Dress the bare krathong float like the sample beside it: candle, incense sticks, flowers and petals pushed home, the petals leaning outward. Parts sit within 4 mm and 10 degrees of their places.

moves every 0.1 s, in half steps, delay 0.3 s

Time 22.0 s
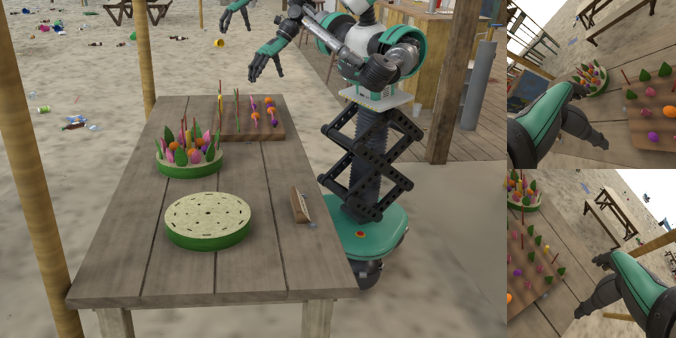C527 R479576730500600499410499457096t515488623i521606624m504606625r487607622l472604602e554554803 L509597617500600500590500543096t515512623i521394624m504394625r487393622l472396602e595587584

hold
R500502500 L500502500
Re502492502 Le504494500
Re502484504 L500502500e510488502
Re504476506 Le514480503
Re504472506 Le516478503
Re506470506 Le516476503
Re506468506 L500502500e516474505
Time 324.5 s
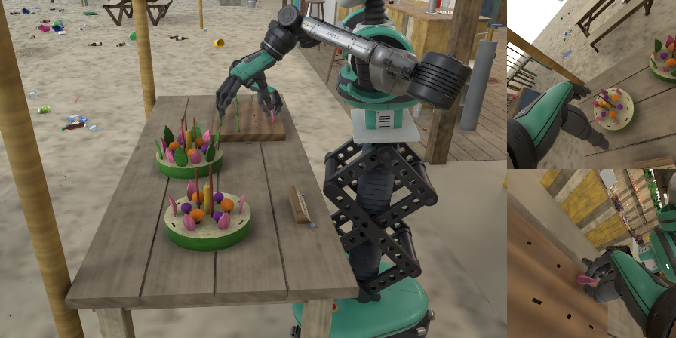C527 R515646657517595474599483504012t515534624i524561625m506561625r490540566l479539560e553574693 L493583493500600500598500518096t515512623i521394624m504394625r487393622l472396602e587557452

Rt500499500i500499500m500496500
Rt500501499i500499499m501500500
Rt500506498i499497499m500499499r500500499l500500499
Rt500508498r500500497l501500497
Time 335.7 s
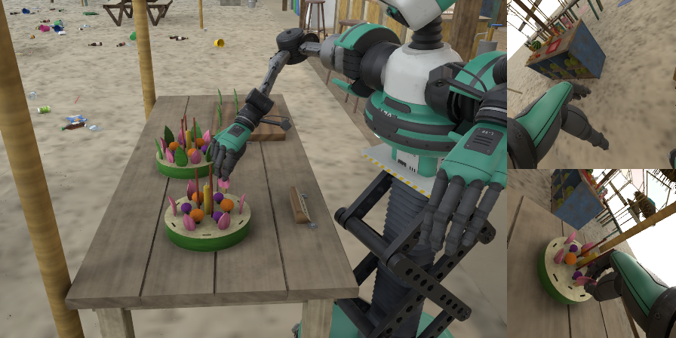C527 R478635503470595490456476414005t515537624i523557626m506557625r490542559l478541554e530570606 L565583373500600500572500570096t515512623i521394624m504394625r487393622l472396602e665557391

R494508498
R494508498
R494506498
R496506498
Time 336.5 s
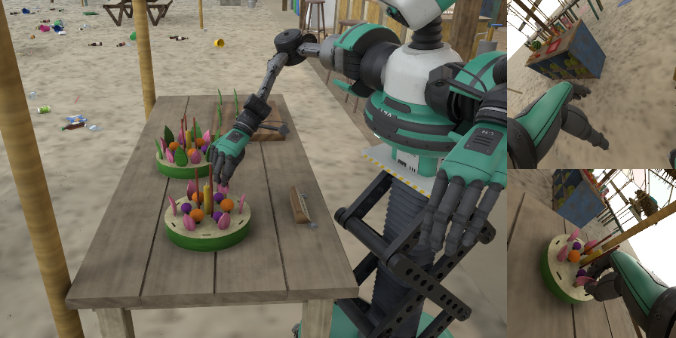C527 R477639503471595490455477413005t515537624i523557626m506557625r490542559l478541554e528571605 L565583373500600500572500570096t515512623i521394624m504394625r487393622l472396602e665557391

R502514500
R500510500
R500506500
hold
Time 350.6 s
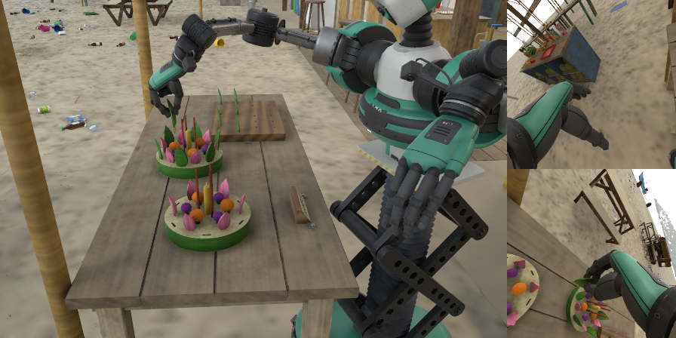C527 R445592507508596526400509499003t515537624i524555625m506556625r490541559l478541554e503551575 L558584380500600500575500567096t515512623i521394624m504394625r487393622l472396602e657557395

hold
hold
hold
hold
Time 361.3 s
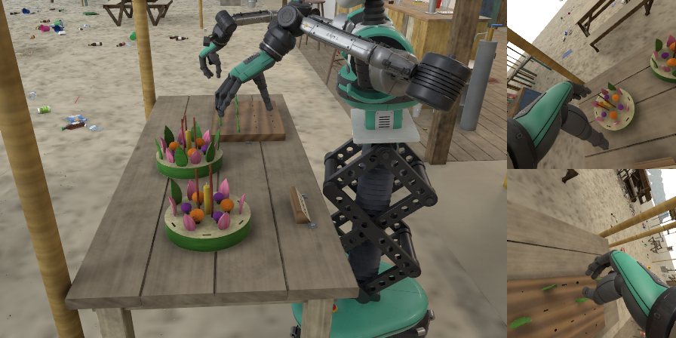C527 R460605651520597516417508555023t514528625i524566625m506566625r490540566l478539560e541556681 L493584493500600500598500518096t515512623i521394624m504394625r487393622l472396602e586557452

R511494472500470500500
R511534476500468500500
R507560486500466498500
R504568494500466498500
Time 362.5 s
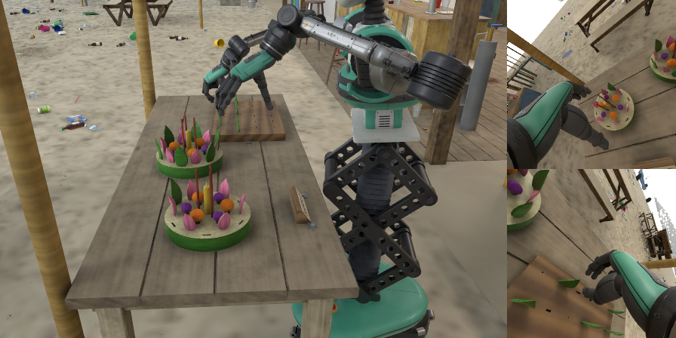C527 R463628647508596526400509499023t514528625i524566625m506566625r490540566l478539560e547565689 L493583493500600500598500518096t515512623i521394624m504394625r487393622l472396602e586557452

hold
hold
hold
hold
hold
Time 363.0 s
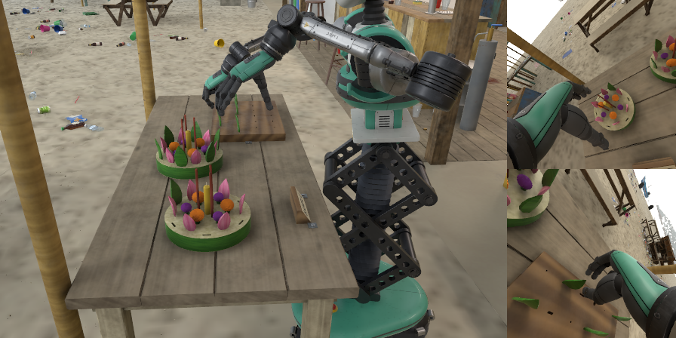C527 R463632647507596526400508495023t514528625i524566625m506566625r490540566l478539560e548567689 L493583493500600500598500518096t515512623i521394624m504394625r487393622l472396602e586557452

R502506498
R502516496500500498500
R504526496
R504532498
R504534500
R504534500t501504500i500497500m500497500
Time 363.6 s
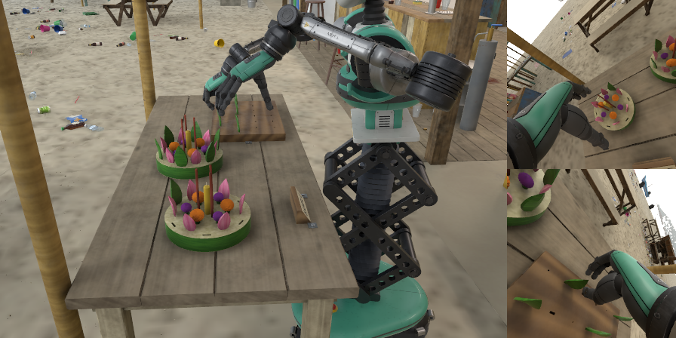C527 R463635646508596526401509495023t514528625i524566625m506566625r490540566l478539560e548568689 L493583493500600500598500518096t515512623i521394624m504394625r487393622l472396602e586557452

R504526500t501504499i499498500m500499500
R504518500t501508498i499497499m500497499r500500498l501500498
R502510500t500501500i500499500m500499500r500500501l501500500
Rt500503499i500498499m500498499r500500499l500500499
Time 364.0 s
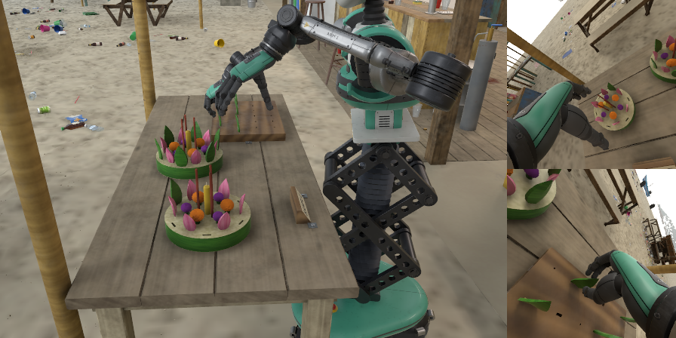C527 R464642646508596526401509495020t515530625i524565626m506565625r490540566l478539560e547571689 L493583493500600500598500518096t515512623i521394624m504394625r487393622l472396602e586557452

Rt500503500i500498500r500500498l500500498
Rt500500501m500499500r500500501l500500501
Rt500501501i500497501m500497501
Rt500503500i500497500r500500502
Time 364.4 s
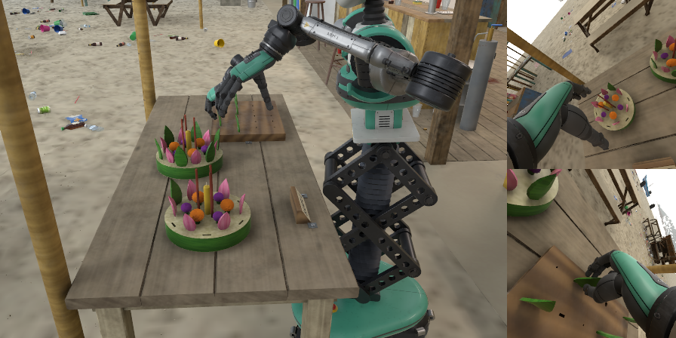C527 R464644646508596526401509495013t515534624i524562625m506563624r490540565l479539559e548572689 L493583493500600500598500518096t515512623i521394624m504394625r487393622l472396602e586557452

Rt500505500i500496500m500496500
Rt500505500i500495500m500495500
hold
Rt500501500i500499500m501500500
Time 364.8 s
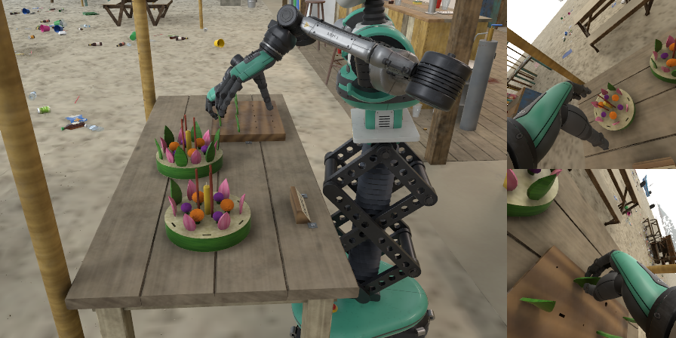C527 R464644646508596526401509495008t515537624i523559625m506560625r490540566l479539560e548572689 L493583493500600500598500518096t515512623i521394624m504394625r487393622l472396602e586557452

Rt500506498i500498499m500499499r500500499l500500499
Rt500508497r500500497l500500497
Rt500508498i499496499m500496499
Rr500500497l501500497
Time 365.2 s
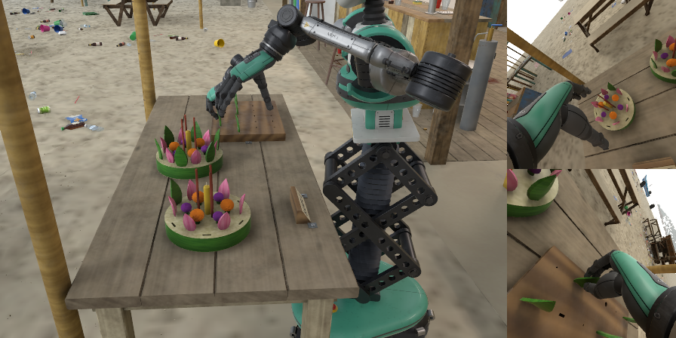C527 R464644646508596526401509495005t515538625i524557626m506558626r490540566l479539560e548572689 L493583493500600500598500518096t515512623i521394624m504394625r487393622l472396602e586557452

Rr500500497l501501498
Rl500500498
R500498500
R500488500t501507497r500501498l500501498
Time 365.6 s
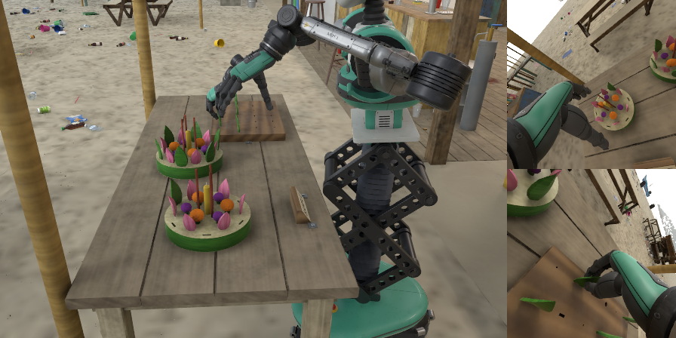C527 R464644646508596526401509495003t515539625i524557626m507557626r490540563l479539556e548572689 L493583493500600500598500518096t515512623i521394624m504394625r487393622l472396602e586557452

R500476500e500482502
R502464500
R502458502
R500442500
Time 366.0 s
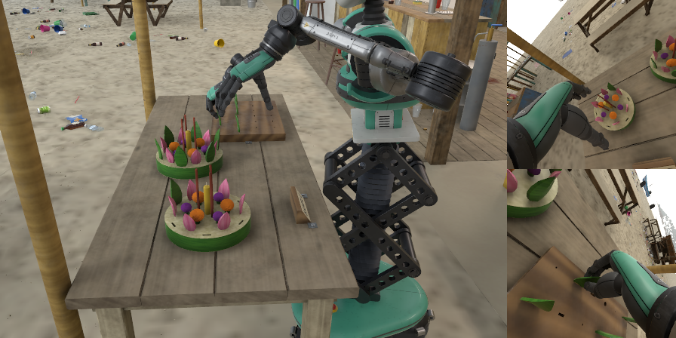C527 R464642646508596526401509495003t515539625i524557626m507557626r490541560l479540554e548572689 L493584493500600500598500518096t515512623i521394624m504394625r487393622l472396602e586557452

R498426500
R498412498
R496402498
R494398496e498456494
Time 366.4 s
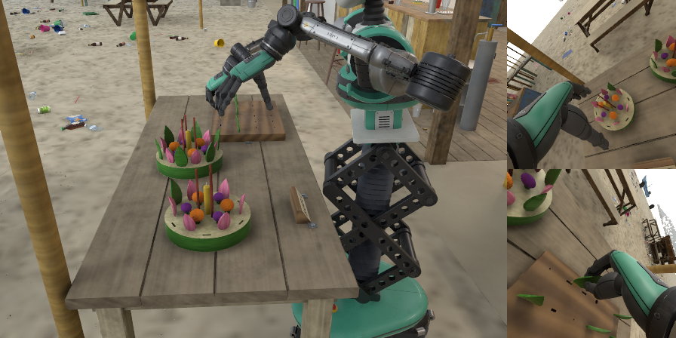C527 R464631646507596526401509495003t515539624i524557626m507557626r491541559l479541554e549567690 L493583493500600500598500518096t515512623i521394624m504394625r487393622l472396602e586557452

R490398494
R482402487502502500500
R477412483
R471430481500504500500
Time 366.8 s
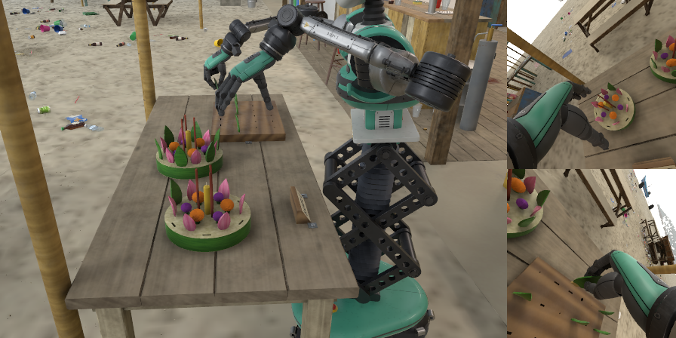C527 R463611645507596526401509495003t515539624i524557626m507557626r491541559l479541554e549560690 L493583493500600500598500518096t515512623i521394624m504394625r487393622l472396602e586557452

R469452481
R481476485
hold
hold
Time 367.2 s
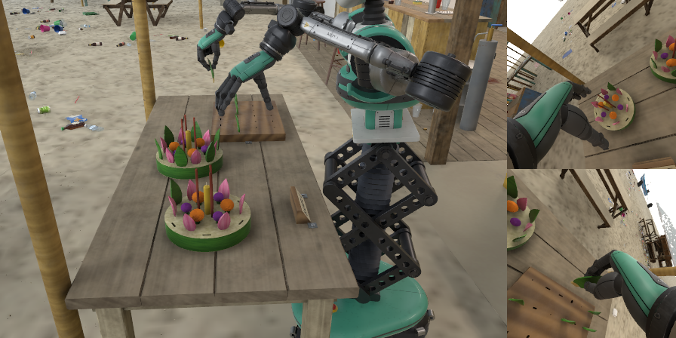C527 R458594642508596526400509497003t515539624i524557626m507557626r491541559l479541554e545553685 L493584493500600500598500518096t515512623i521394624m504394625r487393622l472396602e586557452

R500500502t501506499m499496498r499501499
B500501501
B500505505
B500513513
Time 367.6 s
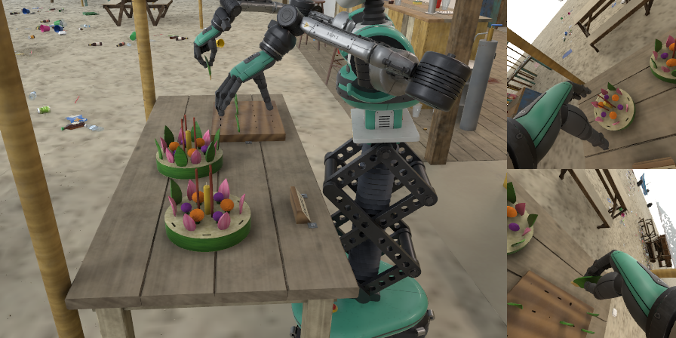C527 R456592640508596526400509497003t515539624i524557626m507557626r490541559l479541554e543552682 L493583493500600500598500518096t515512623i521394624m504394625r487393622l472396602e586557452

B500522523
B500530533
R500498490 B500538541
B499545548
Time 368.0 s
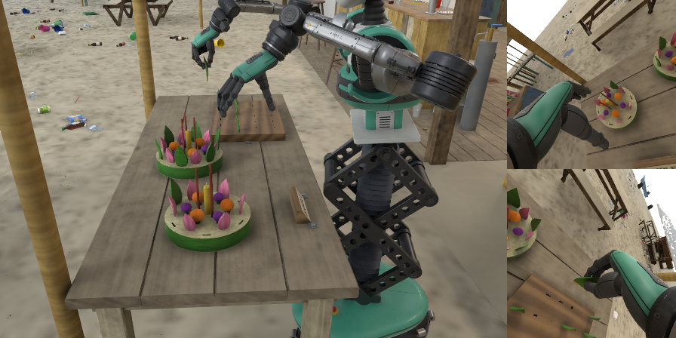C527 R454592635507596525401509495003t516539625i524557626m506556625r490542559l479541553e540552679 L495583488500600499598500520096t515512623i521394624m504394625r487393622l472396602e588557450

B498550554
B498553559
B498556562
B498558563
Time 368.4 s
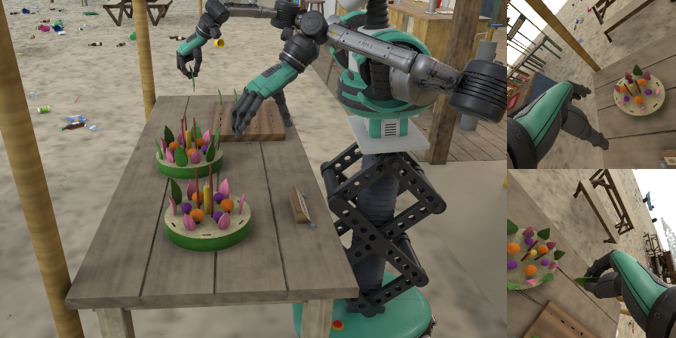C527 R445592598504596526402509482003t516539625i524557626m506556625r490542559l479541553e527552657 L504583459500600500595500533096t515512623i521394624m504394625r487393622l472396602e601557434

B498558563
B498556561
B498552557
B499548552
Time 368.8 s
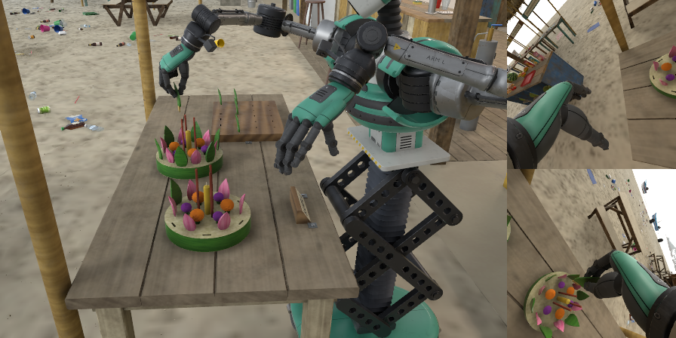C527 R442592546499596527407509465003t516539625i524557626m506556625r490542559l479541553e511552619 L525584419500600500587500549096t515512623i521394624m504394625r487393622l472396602e624557414

B499542546
B500535539
B500527530
B500518520
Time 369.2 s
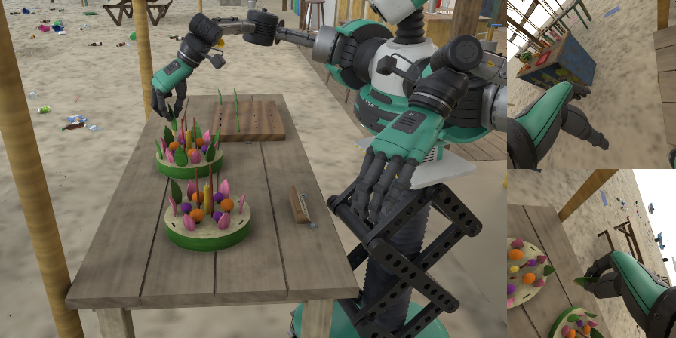C527 R447592499494596527414509450003t516539625i524557626m506556625r490542559l479541553e503552582 L550584388500600500578500563096t515512623i521394624m504394625r487393622l472396602e649557399

B500509510
Rt500507498m500498499
hold
hold
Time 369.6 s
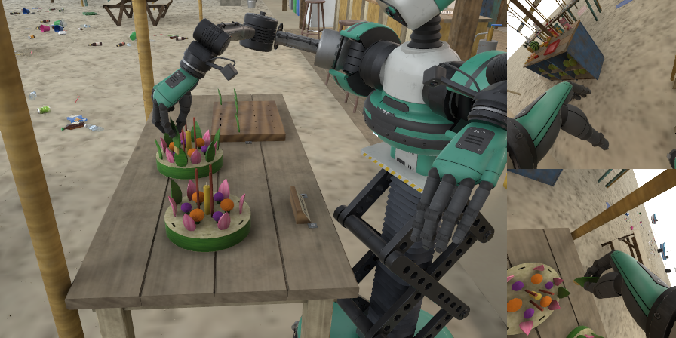C527 R452592477492596526418509443003t516539625i524557626m506556625r490542559l479541553e501552561 L564584374500600500572500569096t515512623i521394624m504394625r487393622l472396602e664557392

hold
hold
hold
hold
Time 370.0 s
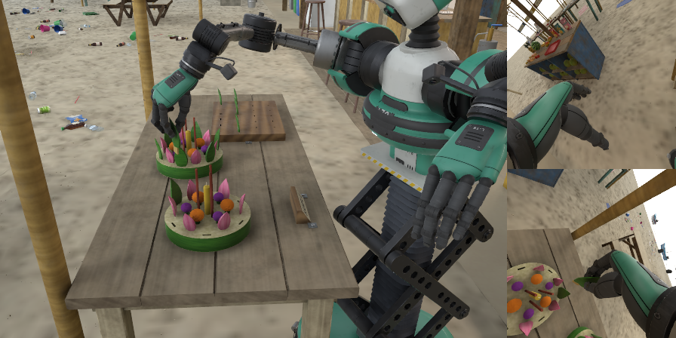C527 R451592478492596526418509443003t515539625i524557626m506557625r490542559l479541553e501552560 L563583375500600500572500569096t515512623i521394624m504394625r487393622l472396602e664557392

hold
R491508484500502500500
R485518467
R485544463500502500500
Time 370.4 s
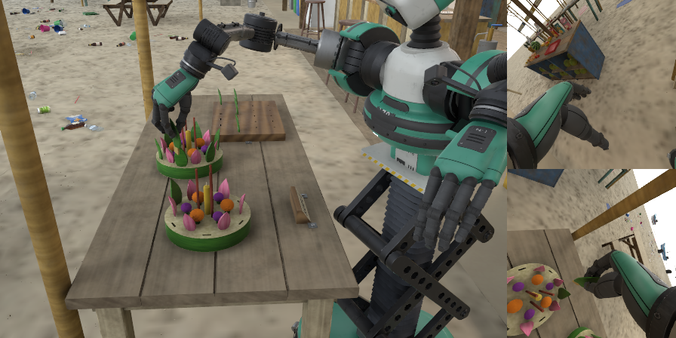C527 R452592477492596526418509443003t515539625i524557626m506557625r490542559l479541553e501552560 L564584375500600500572500569096t515512623i521394624m504394625r487393622l472396602e664557392

R485568469500504502500
R489586480
R492592488e495534486
R496594494e496532492
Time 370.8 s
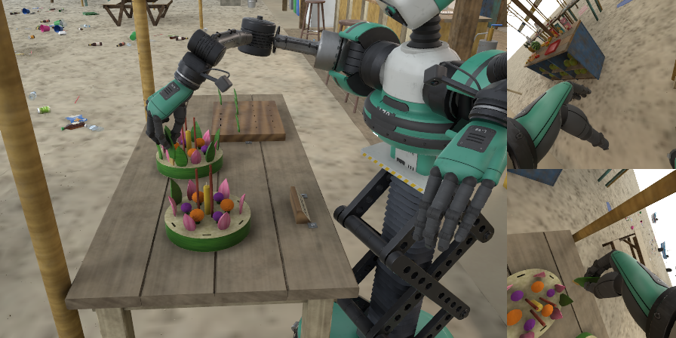C527 R449599472493596526417509444003t515539625i524557626m506557625r490542559l479541553e500554554 L564584375500600500572500569096t515512623i521394624m504394625r487393622l472396602e664557392

R498588496498500500500e496534492
R500578498e498532496
R500564498
R498548500
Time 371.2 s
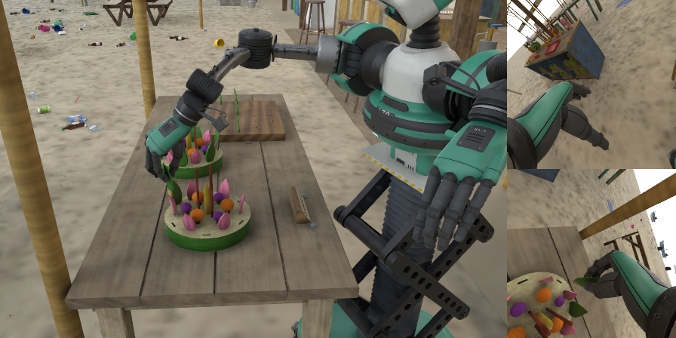C527 R447618469493596526417509445003t515539625i524557626m506557625r490542559l479541553e499561551 L564583375500600500572500569096t515512623i521394624m504394625r487393622l472396602e664557392

R500536500
R502520500
hold
R500500500
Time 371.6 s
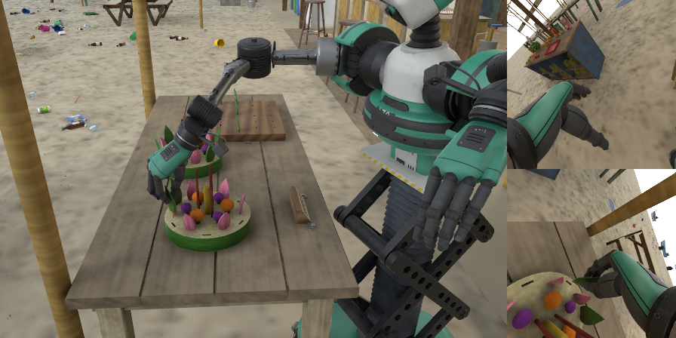C527 R447631469493596526417509445003t515539625i524557626m506557625r490542559l479541553e498567550 L564583375500600500572500569096t515512623i521394624m504394625r487393622l472396602e664557392

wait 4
R504504500496500498500
R506510500494498496500
R504512502
R498510504
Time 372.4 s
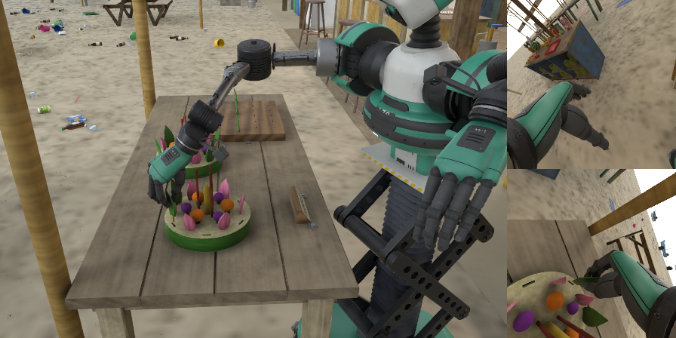C527 R447633469493596526417508445003t515539625i524557626m506557625r490542559l479541553e498569549 L564584375500600500572500569096t515512623i521394624m504394625r487393622l472396602e664557392

R496506504498500500500
R496506502
R496506502
R496508502
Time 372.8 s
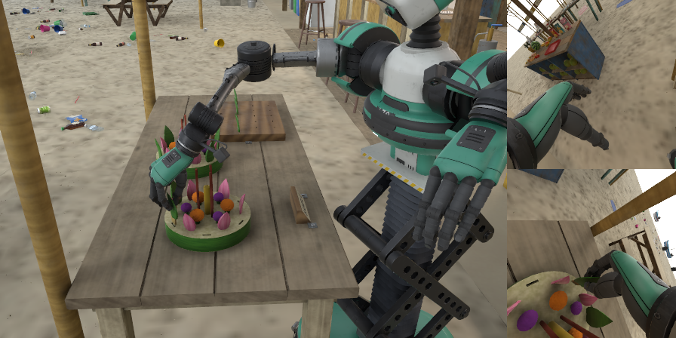C527 R448635469494597523417508444003t515539625i524557626m506557625r490542559l479541553e498570551 L564583375500600500572500569096t515512623i521394624m504394625r487393622l472396602e664557392

R498510502
R502512500
R502514500
R502514500
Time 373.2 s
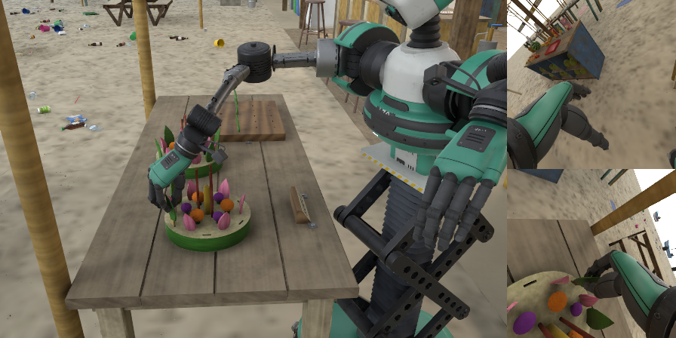C527 R447637469494597522417508444003t515539625i524557626m506557625r490542559l479541553e499571551 L564583375500600500572500569096t515512623i521394624m504394625r487393622l472396602e664557392

R502514500
R502512500
hold
hold
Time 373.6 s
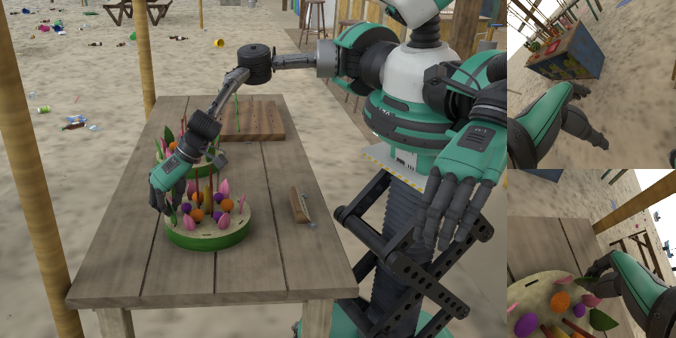C527 R447640469494597522417508444003t515539625i524557626m506557625r490542559l479541553e499572551 L564583375500600500572500569096t515512623i521394624m504394625r487393622l472396602e664557392

hold
R500502500
hold
hold
